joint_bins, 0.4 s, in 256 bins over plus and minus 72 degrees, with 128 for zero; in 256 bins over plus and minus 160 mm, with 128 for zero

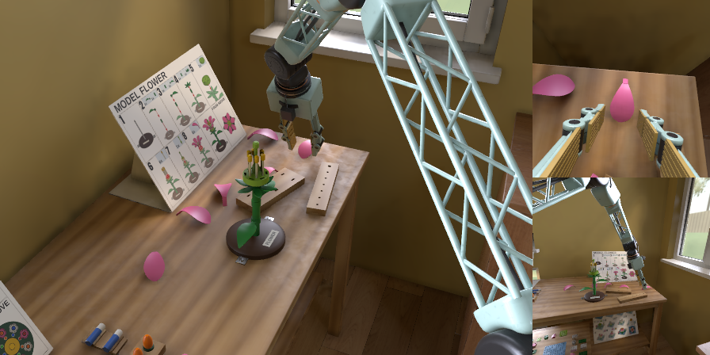R joints 48 53 82 -30 32 69, 629 -810 50, -2 -38 -92, -100 7 0, 60. Torso joints 31. Base. Camera 181 591 943, 31 -77 -57, -93 -38 1

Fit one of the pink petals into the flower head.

128 130 127 127 127 129 86 128 128 128 128
